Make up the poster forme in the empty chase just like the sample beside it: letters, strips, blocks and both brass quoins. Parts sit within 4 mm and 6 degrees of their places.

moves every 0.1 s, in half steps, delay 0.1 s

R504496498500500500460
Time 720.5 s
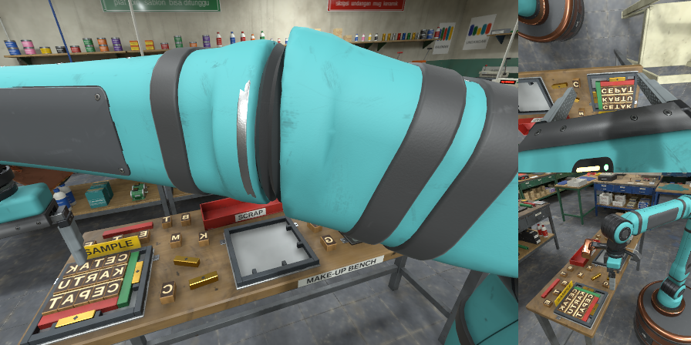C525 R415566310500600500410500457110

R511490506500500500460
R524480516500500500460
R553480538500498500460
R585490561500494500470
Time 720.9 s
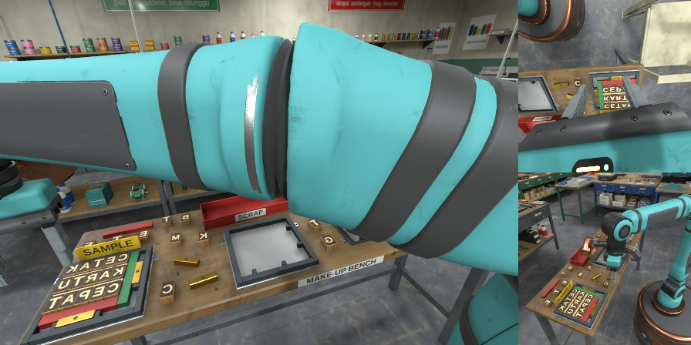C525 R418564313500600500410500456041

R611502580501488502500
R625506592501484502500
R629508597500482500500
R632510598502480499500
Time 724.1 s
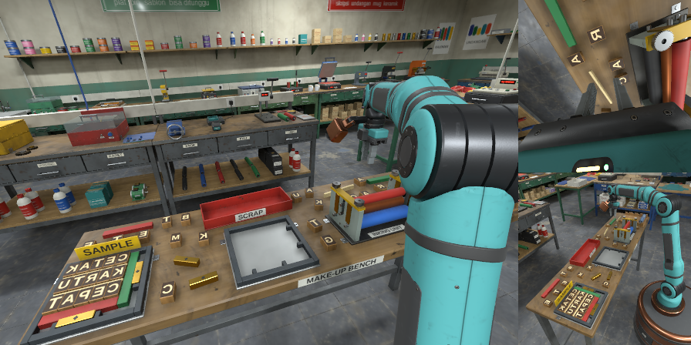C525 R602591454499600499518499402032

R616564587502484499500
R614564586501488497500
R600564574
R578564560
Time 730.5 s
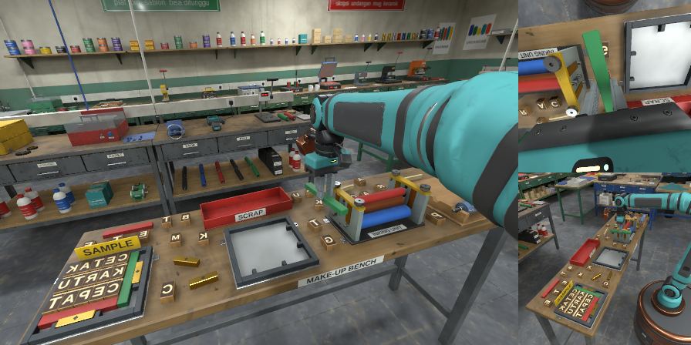C525 R537592389500600500407500464021

R390594482501516502500
R400588487501510502500
R425572493
R450552495
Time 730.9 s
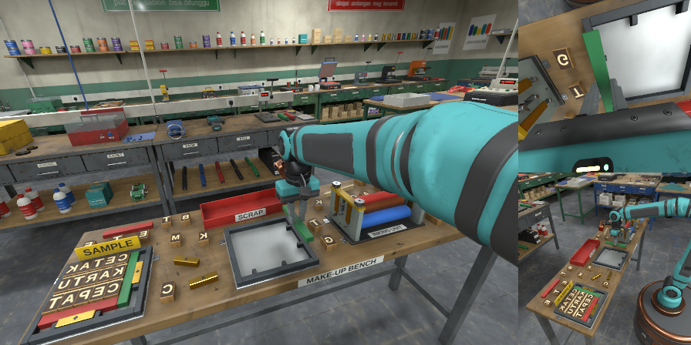C525 R519609386500600500404500472021

R476528500
hold
R500500500500500500500
hold
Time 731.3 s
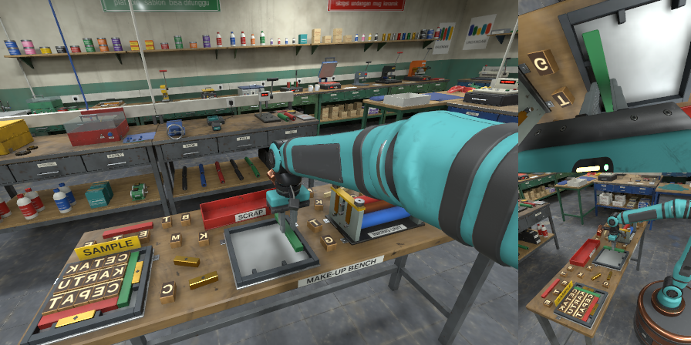C525 R516613386500600500404500472021

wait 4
R502498499
hold
hold
hold
R500512500
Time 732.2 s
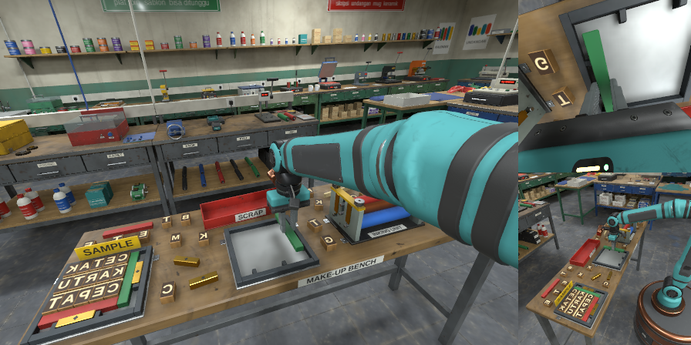C525 R516613386500600500404500472021

R500528500
R501536502
R501532502
R502520499
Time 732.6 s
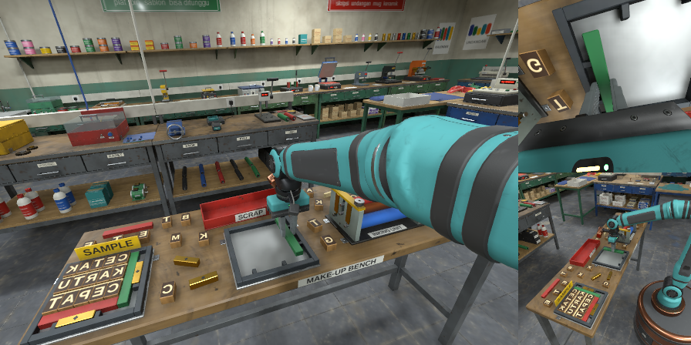C525 R516618387500600500404500472021

hold
R500500500
R500498500
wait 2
R500498500500498500510
R500498500500498500505
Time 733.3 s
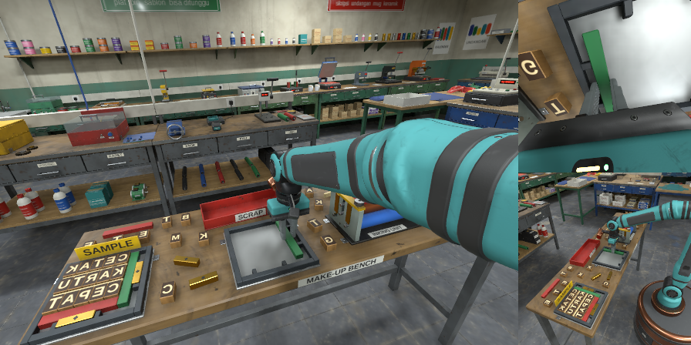C525 R516620387500600500404500472021

hold
hold
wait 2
R501476497
R497454499
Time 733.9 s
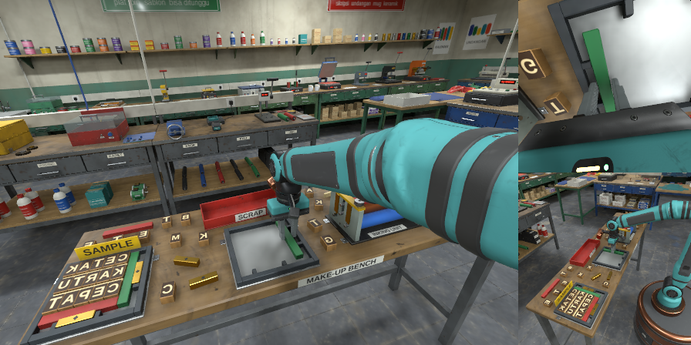C525 R516620387500600500404500471026

R480438500500494500500
R459442500500484500500
R421450504500458500500
R392462503500434500526
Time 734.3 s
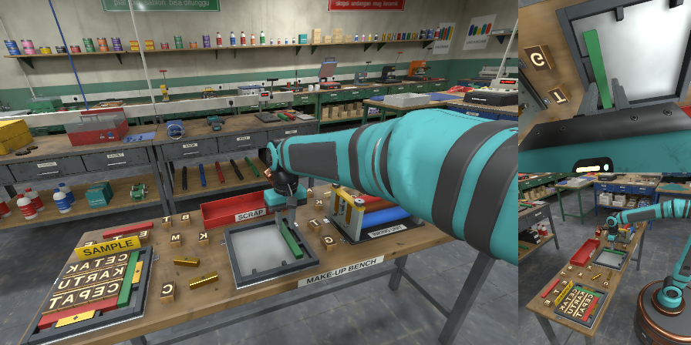C525 R511610387500600500406500465026

R375474504500414500500
R377484503501404502500
R382490503499400503500
R383498503499400503500
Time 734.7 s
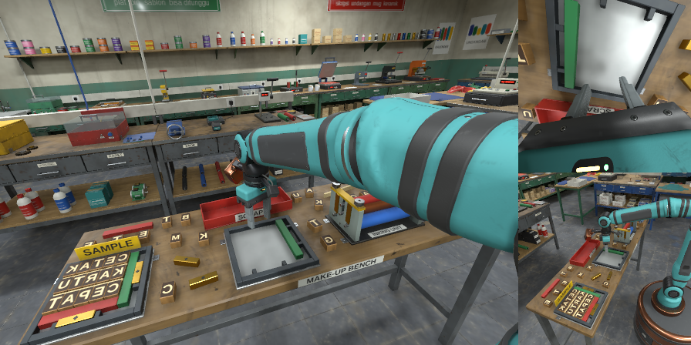C525 R490605388500600500437500422052

R382506503499402503500
R380514504499404503500
R378522505501412502500
R382530503500426500500
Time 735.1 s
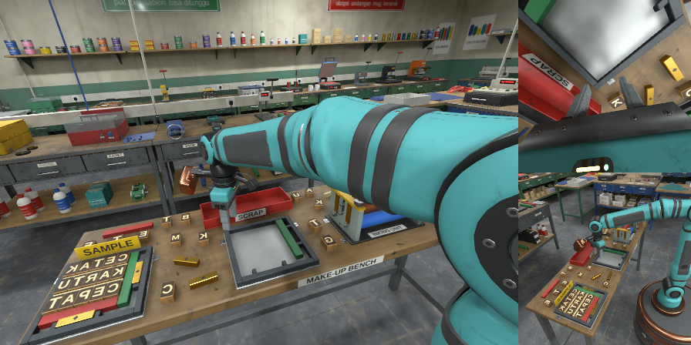C525 R468607389500600500495500400052

R407534501500450500500
R437530501498474501500
R470518502
R489508500
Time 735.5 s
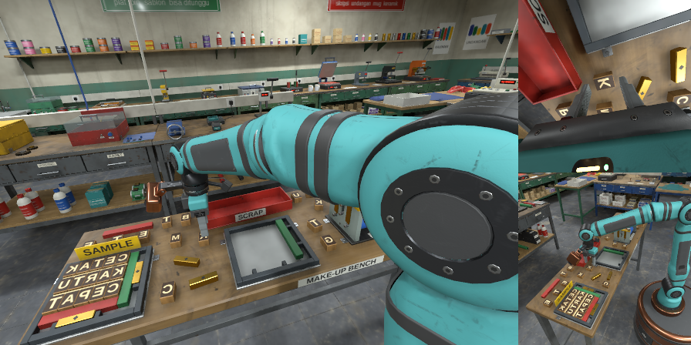C525 R452613390501600500524500403052

hold
R504498498501500502500
hold
hold
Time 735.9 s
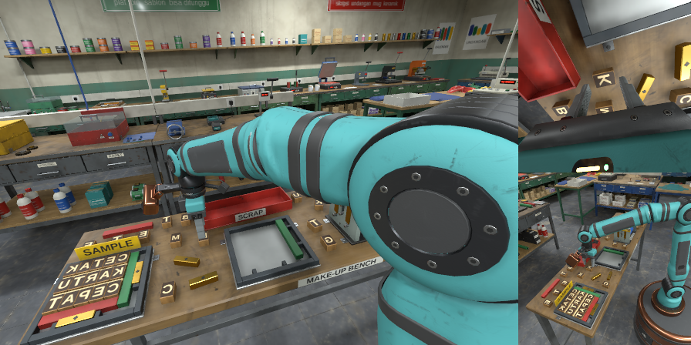C525 R451613390500600500524500403052

hold
hold
R502514499
R501530497
R501534497
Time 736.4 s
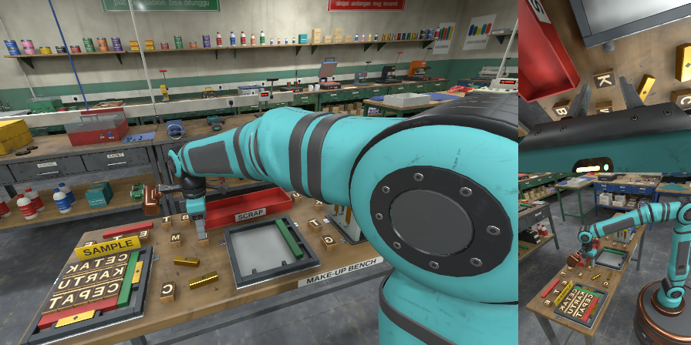C525 R451616390500600500524500403052

R500522500
R502508499
R502502499
hold
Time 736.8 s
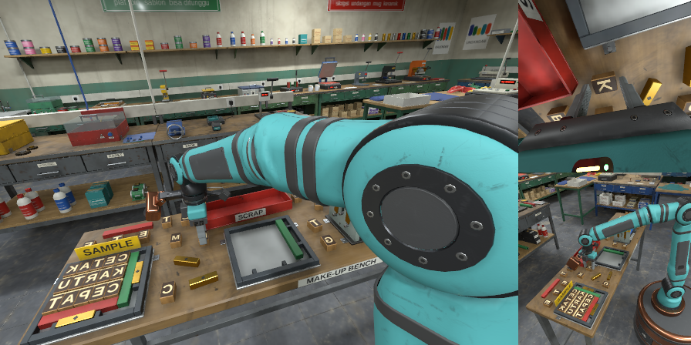C525 R451619390500600500524500403052

R502498499500498500483
hold
hold
hold
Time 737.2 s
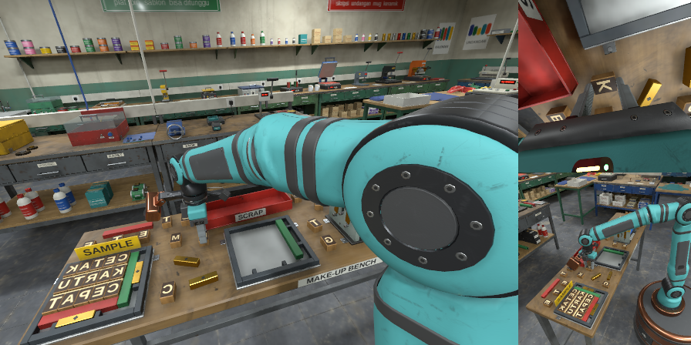C525 R451619390500600500525500403041

hold
R501498497500500500492
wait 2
R502478499
R504458500
R513438499
R528436499
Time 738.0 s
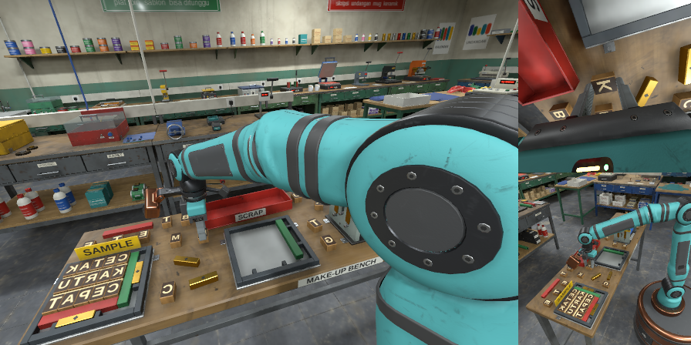C525 R452614390500600500525500403041

R560446502500498500500
R591464504500496500500
R608486503500494500500
R603502501500494500500
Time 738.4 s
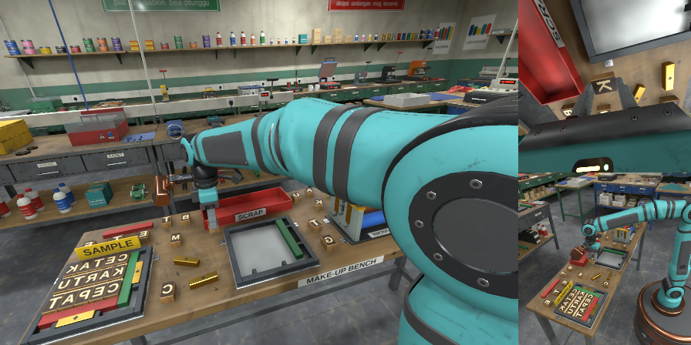C525 R466606390500600499527500404041

R577518502
R548526501
R522520501
hold
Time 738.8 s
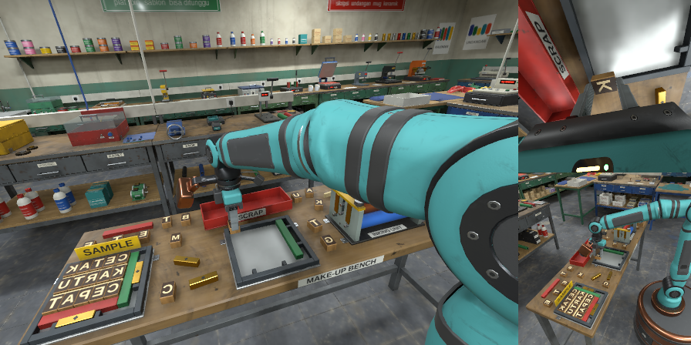C525 R476610391500600499529499404041

hold
hold
R501512497
R501528497
R501538497
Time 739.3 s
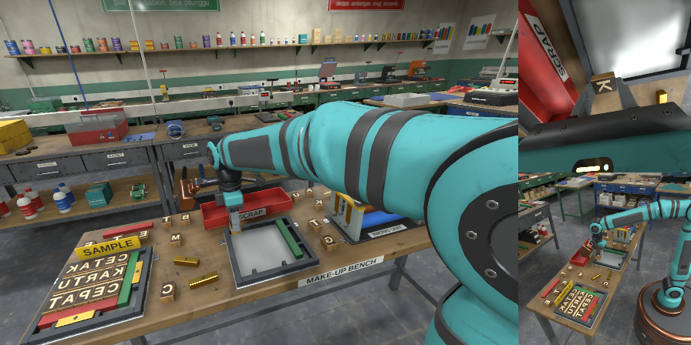C525 R476612391500600500529500404041

R497532499
R496520502
R496508502
hold
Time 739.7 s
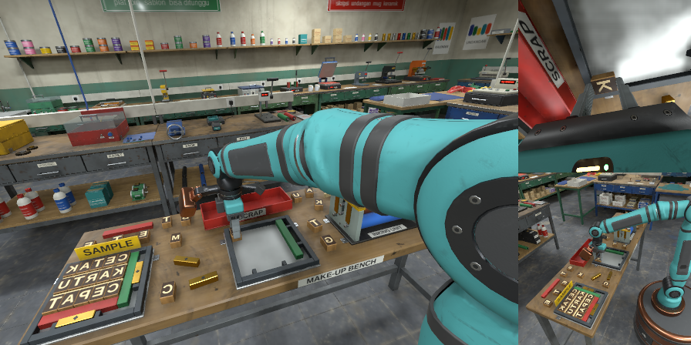C525 R476617391500600499529499404041

hold
hold
R500498500500500500510
R500498500500500500506
hold
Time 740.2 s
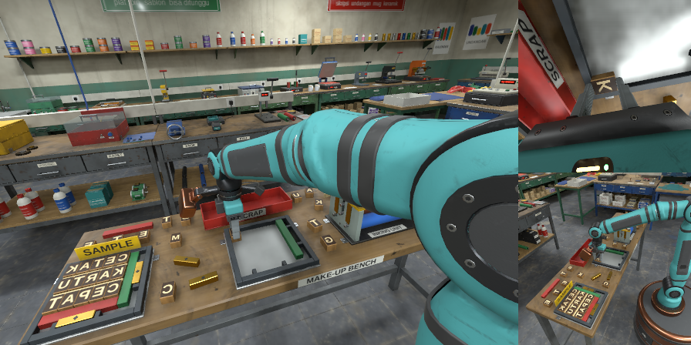C525 R476618391500600499528499404051

R501498497
hold
hold
hold
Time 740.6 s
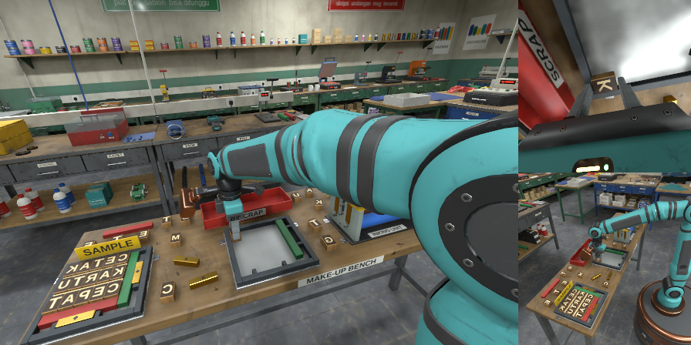C525 R476618391500600499529499404047

R505480502
R512462508
R533450527500504500500
R555454546500506500500
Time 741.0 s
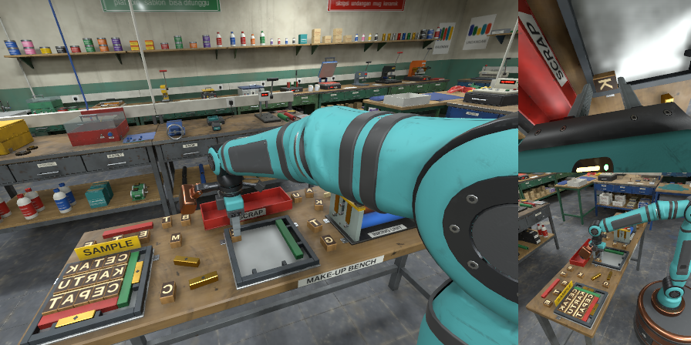C525 R478613393500600499528499404047

R582460569500510500500
R598464584502514499505
R610470592502518499500
R613476595502520499500
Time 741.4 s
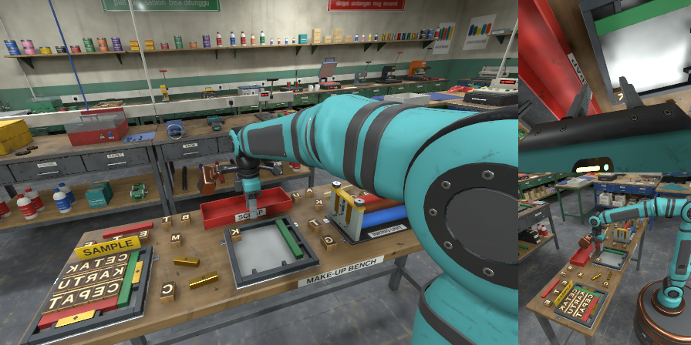C525 R494606407500600499520499402052

R613484595500522500500
R611492596500522500500
R613500595501522497500
R614506597501522497500
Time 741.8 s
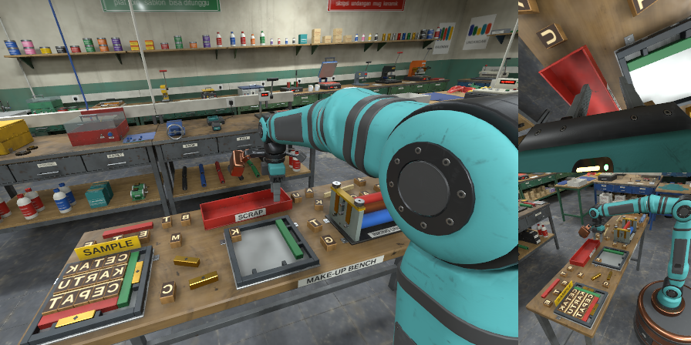C525 R514604425499600499507499400052

R613512595501520497500
R610518594502518499500
R604524588502516499500
R593528579501512497500
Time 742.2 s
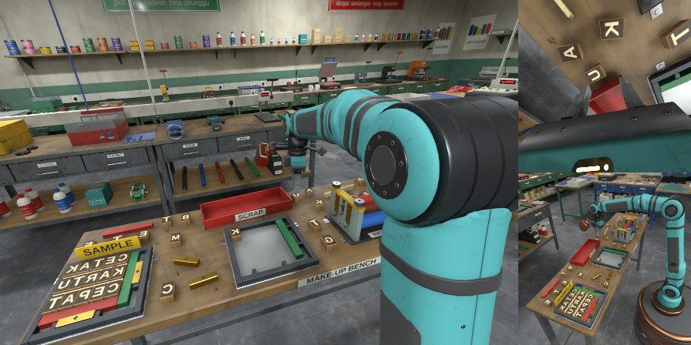C525 R534608442499600499494499400052

R569530559
R545528537501502497500
R521518517
hold
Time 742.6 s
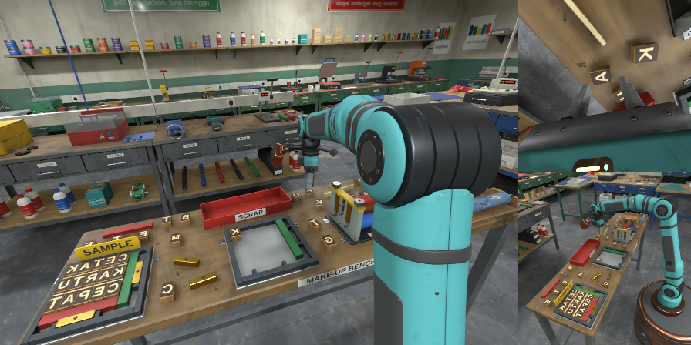C525 R544613451500600499492499400052

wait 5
R498496496
hold
hold
R499514498
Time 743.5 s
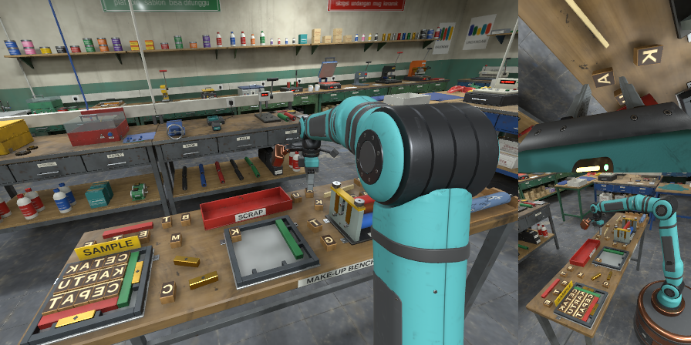C525 R544613451500600500492500400052

R500530500
R502534499
R501522497
hold
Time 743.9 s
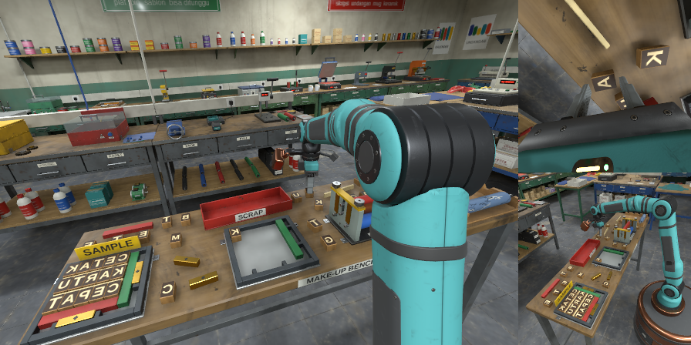C525 R544618452500600499492499400052

R498500496
hold
R499498498500500500483
hold
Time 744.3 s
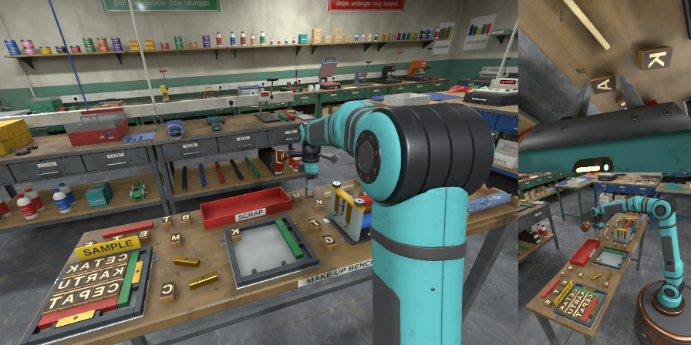C525 R544619451500600500492500400050

hold
hold
R499496498500500500492
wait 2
R499474498
R496452495
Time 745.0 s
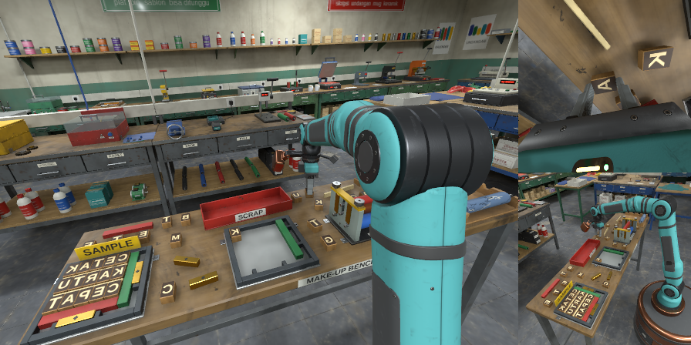C525 R544619452500600499492499400041

R487434486
R473434473502498499500
R447442449500494500500
R421450423500488500500
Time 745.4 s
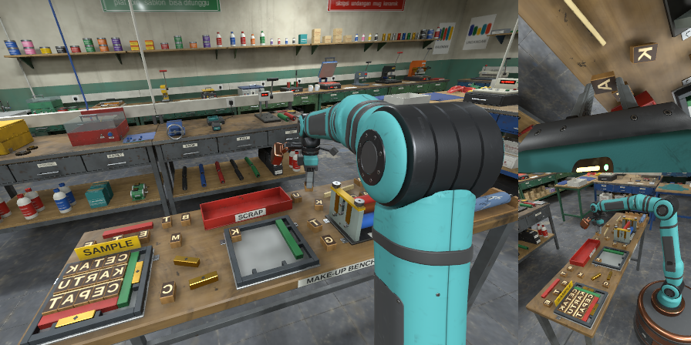C525 R542609449500600500492500400041

R402460405500484500500
R395466398500480500500
R394476396499478503500
R391484395499476503500
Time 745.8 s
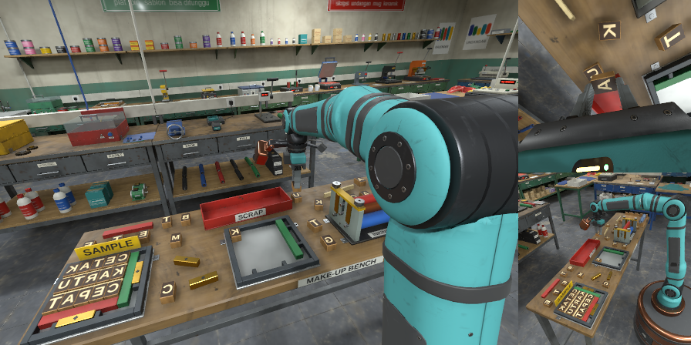C525 R524602432501600500503500400041

R390494393499476503500
R390502393500476500500
R390512393498478501500
R392518396498480501500
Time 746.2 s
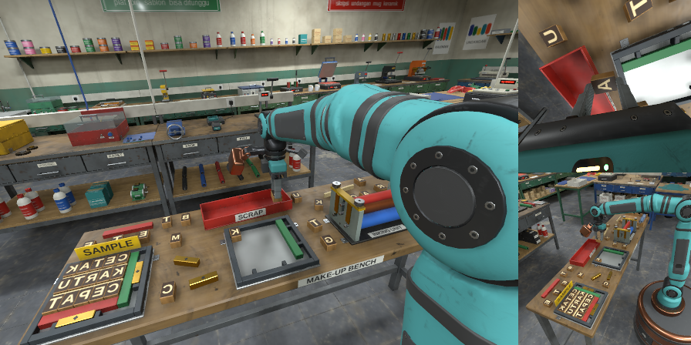C525 R505601413501600500518500402041

R399526402499484503500
R410532413499488503500
R435536436
R461534460
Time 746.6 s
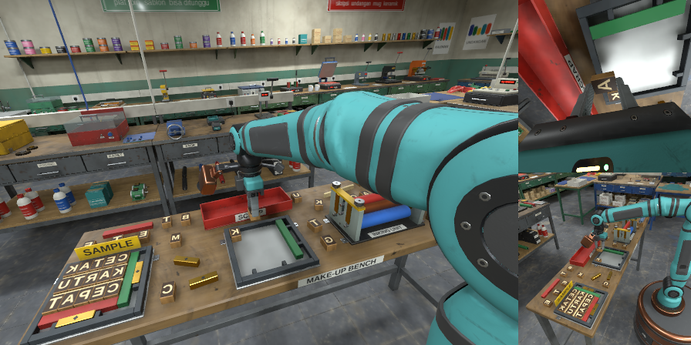C525 R487606396500600500527500404041

R484524483
R495510493500498500500
R499502498
hold
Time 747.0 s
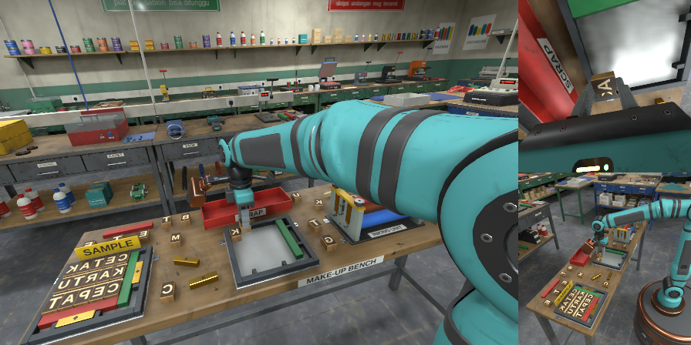C525 R483610393500600499528499404041

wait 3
R502498499
R503498501
hold
hold
